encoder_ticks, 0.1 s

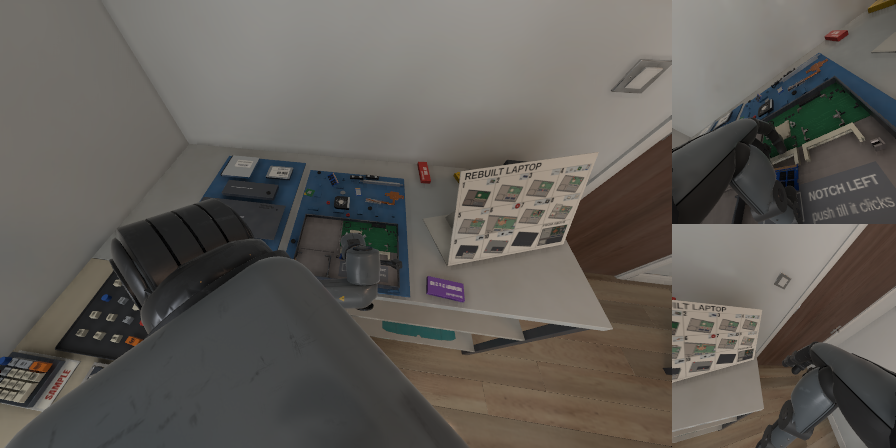R joints 59 74 -26 98 -108 88 -149, 581 -242 430, 0 0 -100, 100 0 0, 96, tips 17 -13 122, 29 106 123, 6 107 125, -18 107 121. L joints -20 29 -37 122 -30 -92 94, 365 255 23, 3 5 -100, -57 -82 -6, 29, tips 17 -15 110, 27 -76 112, 6 -44 72, -13 -40 64. Torso joints 737. Base. Head 48 55. Camera 98 53 662, 39 43 -82, 74 -68 0
2719,2895,1750,3166,823,3044,358,96,17,-13,122,29,106,123,6,107,125,-18,107,121,1824,2378,1626,3437,1712,1004,3121,29,17,-15,110,27,-76,112,6,-44,72,-13,-40,64,737,0,0,2048,2588,2670

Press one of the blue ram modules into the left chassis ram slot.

2722,2890,1746,3162,820,3045,358,96,17,-13,122,29,106,124,6,107,125,-18,107,121,1829,2377,1633,3427,1724,1012,3117,14,18,-21,110,27,-73,111,6,-44,69,-13,-40,61,737,0,0,2048,2588,2670
